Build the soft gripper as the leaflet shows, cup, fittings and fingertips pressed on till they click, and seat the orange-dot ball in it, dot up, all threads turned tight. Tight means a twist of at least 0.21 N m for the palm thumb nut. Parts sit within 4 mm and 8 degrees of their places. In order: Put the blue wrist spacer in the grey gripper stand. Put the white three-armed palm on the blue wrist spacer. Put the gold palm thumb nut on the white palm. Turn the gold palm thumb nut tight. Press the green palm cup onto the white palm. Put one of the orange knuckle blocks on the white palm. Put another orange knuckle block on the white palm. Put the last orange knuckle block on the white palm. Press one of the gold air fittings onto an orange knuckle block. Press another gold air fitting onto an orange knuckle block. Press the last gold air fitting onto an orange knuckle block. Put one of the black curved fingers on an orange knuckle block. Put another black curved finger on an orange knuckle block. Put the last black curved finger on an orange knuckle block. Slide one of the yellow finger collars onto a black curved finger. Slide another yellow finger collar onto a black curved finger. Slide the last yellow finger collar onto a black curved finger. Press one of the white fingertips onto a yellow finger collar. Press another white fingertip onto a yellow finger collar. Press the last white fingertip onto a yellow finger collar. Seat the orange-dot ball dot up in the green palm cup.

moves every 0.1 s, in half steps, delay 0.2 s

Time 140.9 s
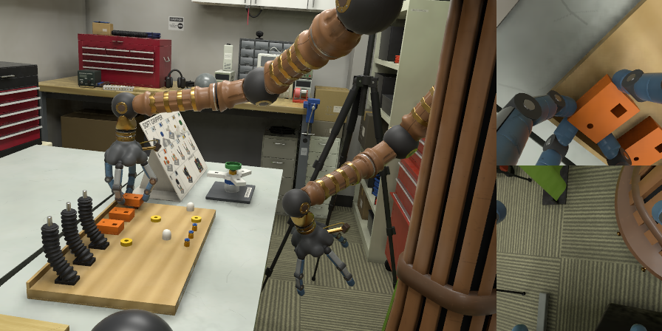C516 R572670568542585530434552446195t500390679i609500679m500609679r391500679e627570593 L412625581500600500600500491056t500561679i518500679m500485678r458500678e514531567

L515436510500506500500
L521426517500508500500e517470524
L527416521498510499500e520464527
L533410528498510499500e525464528
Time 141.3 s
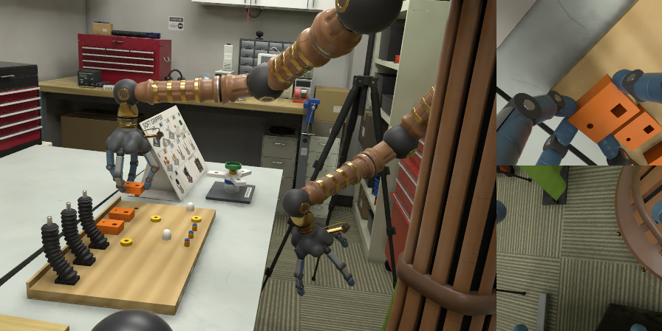C516 R572670568542585530434552446195t500390679i609500679m500609679r391500679e627570593 L414614583500600501599500488056t500561679i518500679m500485678r458500678e517528571

L539408533500510500500e529466529
L545410541500510500500e535466527
L553416547498510499500e538468524
L561426553498512499500e542470523
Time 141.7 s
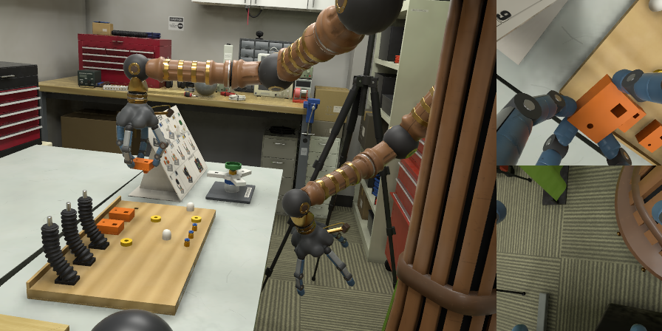C516 R572670568543585530434552446195t500390679i609500679m500609679r391500679e627570593 L420595589499600501598501481056t500561679i518500679m500485678r458500678e525520578

L567438558499512498500e548472522
L572448562499510498500e549476519
L576456568499510498500e553480516
L578464567499512498500e554482514
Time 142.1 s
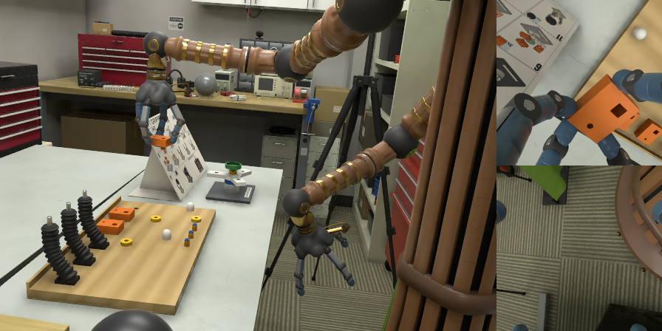C516 R572670568543585530434552446195t500390679i609500679m500609679r391500679e627570592 L433579600499600500596501472056t500561679i517500679m500485678r458500678e537514583

L578470567500512500500e553484512
L578472569500510500500
L579474571499510498500
L578476569499512498500
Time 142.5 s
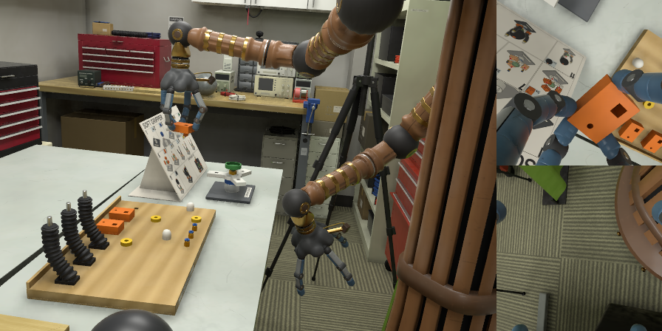C516 R572670568542585530434552446195t500390679i609500679m500609679r391500679e627570592 L447571614500600500594500465056t500561679i517500679m500485678r458500678e550510587

L578478569500512500500e541484505
L578484569500510500500e539478505
L581490570502510499500
L580504569502510499500
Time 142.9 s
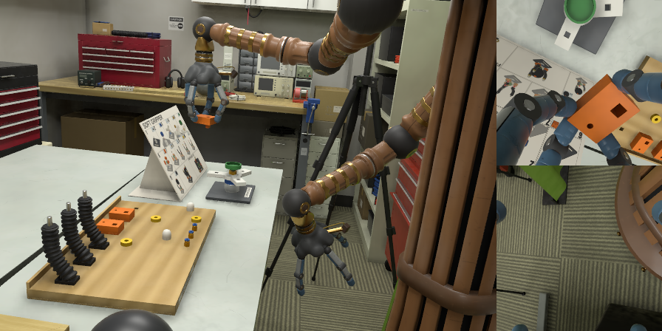C516 R572670568542585530434552446195t500390679i609500679m500609679r391500679e627570592 L467566631500600500590500456056t500561679i517500679m500485678r458500678e561508588

L578518567500512500500
L570540561499512498500
L562558555501510498500e509514493
L550574544502510499500e502520493
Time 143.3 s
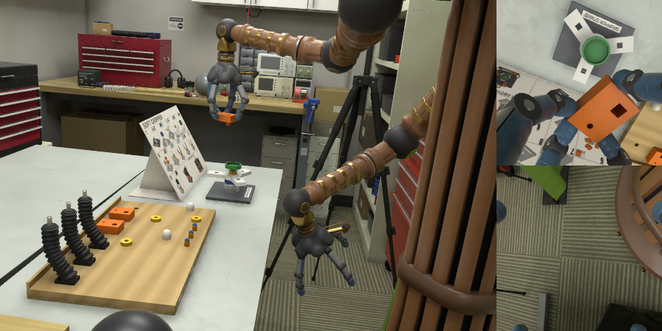C516 R573670568542585530434552446195t500390679i609500679m500609679r391500679e627570592 L482566645500600500587500450056t500561679i517500679m500485678r458500678e570506587

L542580536502510499500e493528491
L530578525502510499500e489530491
L521570517504508499500e485530492
L513560511504506499500e483524492
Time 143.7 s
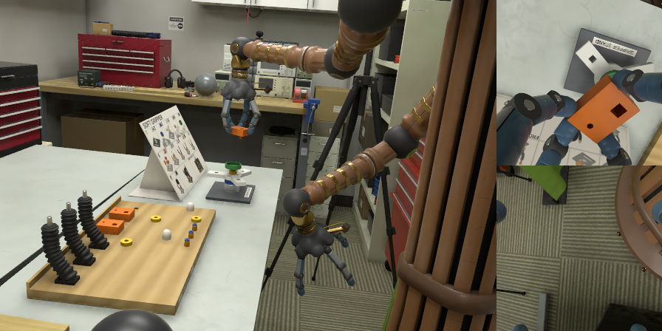C516 R573670568542585530434552446195t500390679i609500679m500609679r391500679e627570592 L495580657500600499582499443056t500561679i517500679m500485678r458500678e571511586

L505552503502506499500e480518495
L501538498
L501528496
L501512498
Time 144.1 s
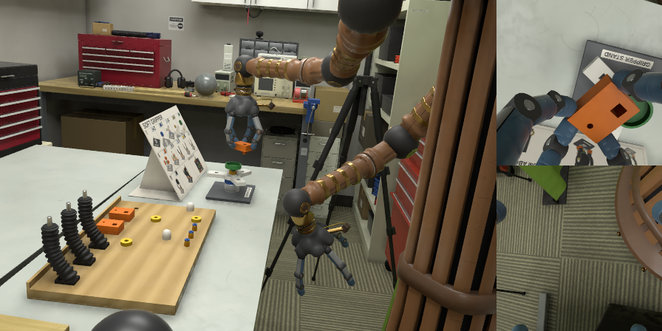C516 R573670568542585530434552446195t500390679i609500679m500609679r391500679e627570592 L499595662500600500579499439056t500561679i517500679m500485678r458500678e569516584

hold
hold
L499498498
hold
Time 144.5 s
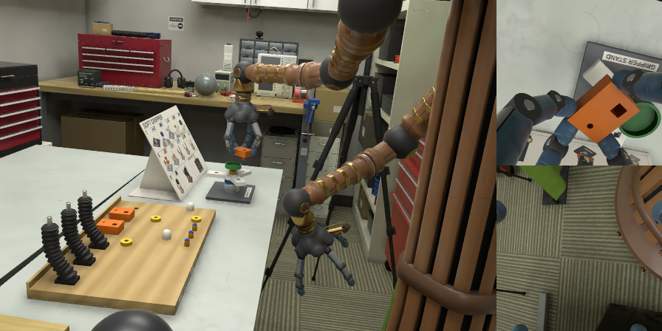C516 R572670568542585530434552446195t500390679i609500679m500609679r391500679e627570592 L499601661501600500578499438056t500561679i517500679m500485678r458500678e569518584

L499502498
L501506498
L501508498
L501508496
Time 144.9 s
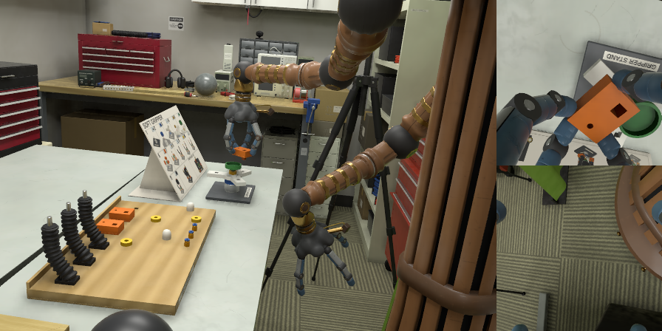C516 R573670568542585530434552446195t500390679i609500679m500609679r391500679e627570592 L499601662501600500578500438056t500561679i517500679m500485678r458500678e568518584

L499508496501498502500
L499508496i478500487m500519489
L501508498
L501508498
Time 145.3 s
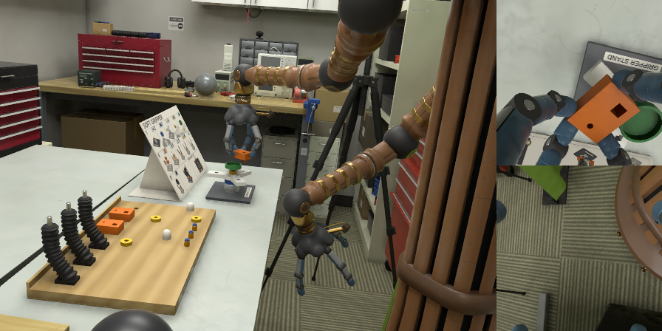C516 R572670568542585530434552446195t500390679i609500679m500609679r391500679e627570592 L499603661500600500579500438056t500561679i517500679m500485678r458500678e568520583

L499508498
L499508498
L501508498
L501508496
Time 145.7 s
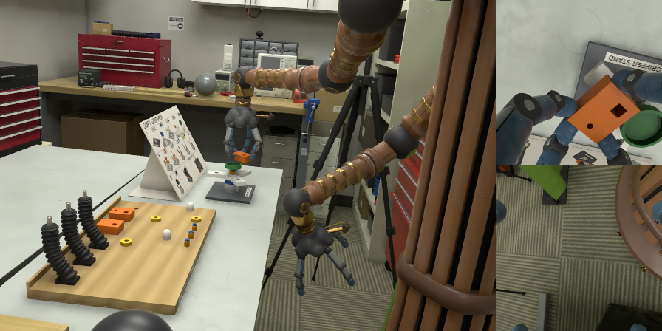C516 R573670568542585530434552446195t500390679i609500679m500609679r391500679e627570592 L499606661500600500579500439056t500561679i518500679m500485678r458500678e567521583

L499508496
L499508498
L501508498500498500500
L501508498
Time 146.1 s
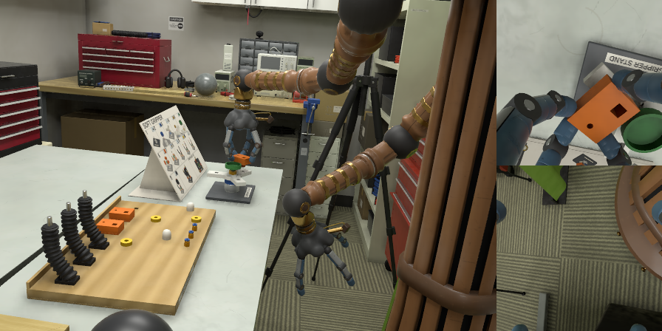C516 R573670568542585530434552446195t500390679i609500679m500609679r391500679e627570592 L499608661500600500579500438056t500561679i518500679m500485678r458500678e567522582

L499508498
L499508498
L501508498
L501508498
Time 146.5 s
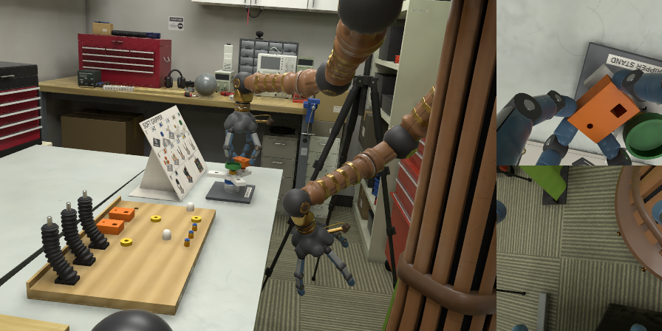C516 R573670568542585530434552446195t500390679i609500679m500609679r391500679e627570592 L499611661500600500579500439056t500561679i518500679m500485678r458500678e566523582

L501508496
L501508496
L501510498
L501510498
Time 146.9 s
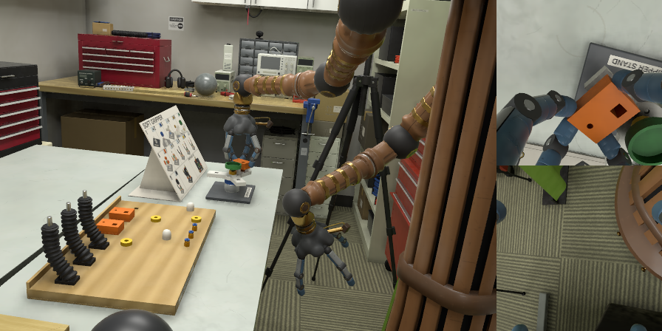C516 R573670568542585530434552446195t500390679i609500679m500609679r391500679e627570592 L499613661500600500579500439056t500561679i518500679m500485678r458500678e565523582

L501508498
L501506498
L499504498
hold
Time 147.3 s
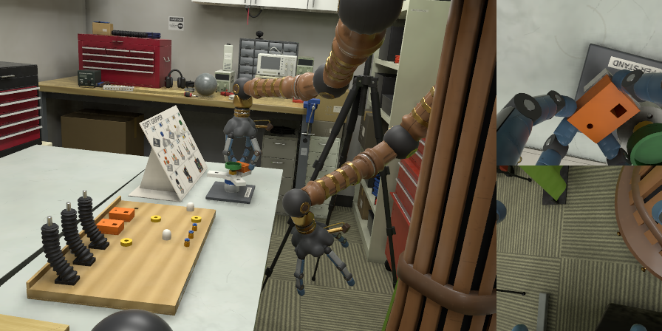C516 R572670568542585530434552446195t500390679i609500679m500609679r391500679e627570592 L499615661500600500579500439056t500561679i518500679m500485678r458500678e564525581

hold
Lt500513500i504500500m500496500r496500499
Lt500514500
Lt500515500
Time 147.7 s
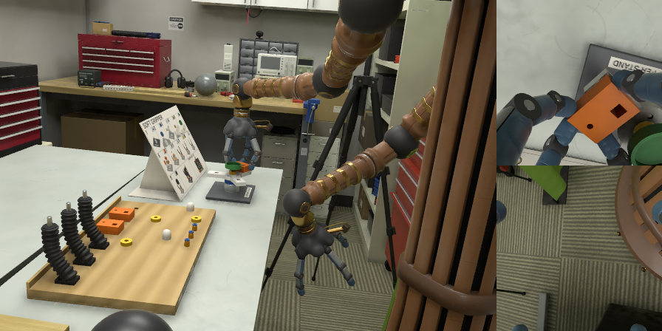C516 R573670568542585530434552446195t500390679i609500679m500609679r391500679e627570592 L499615661500600500579500439056t500561679i517500679m500485678r458500678e563524581

Lt500504500i504499500m500496500r494499500
Lt500496500m500496500r493500501
Lt500493500i501500500m500496500r496500501
Lm500498500
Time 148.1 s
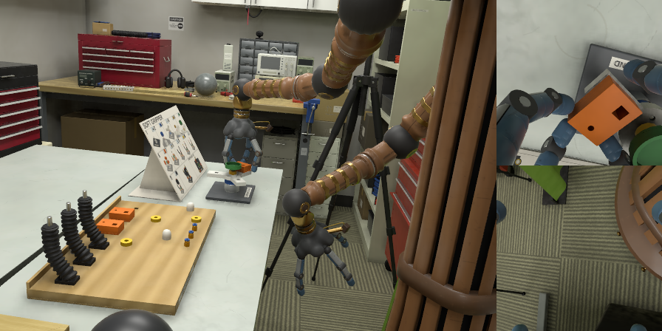C516 R572670568542585530434552446195t500390679i609500679m500609679r391500679e627570593 L499616661500600500579500439075t500576679i522500679m500481678r453500677e564525581

L501498498r500501501
Lt500499500r501502501
Lr502503501
Lr503503500
Lr503502499
L501496498
L501480498r502501498
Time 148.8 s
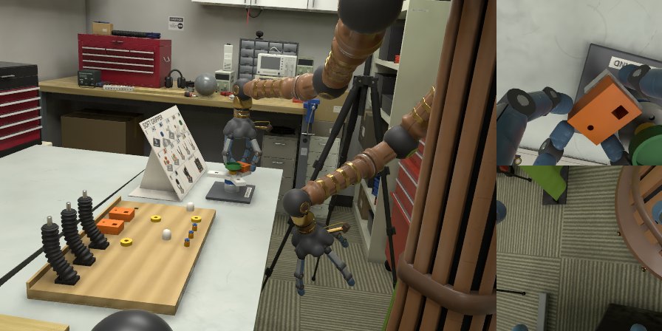C516 R572670568542585530434552446195t500390679i609500679m500609679r391500679e627570592 L499616661500600500579500439071t500569679i523500679m500478678r451501679e564525581

L501462498r500500498e503480510
L503446497r497499499
L500436494500498500500i501500500r497499501
L481436476500494500500t500501500m500500501
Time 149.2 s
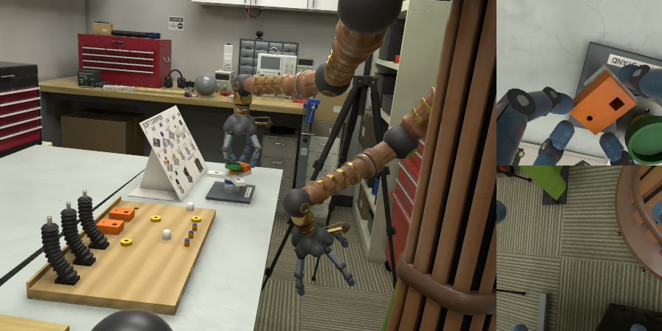C516 R572670568542585530434552446195t500390679i609500679m500609679r391500679e627570592 L499611661500600500579500439071t500569679i523500679m500478678r453501677e565523582

L462442455499490498500i502500500
L446458434498488499500r500500501e495492504
L434472421498488501500e488500501
L430484416498488501500e481508499
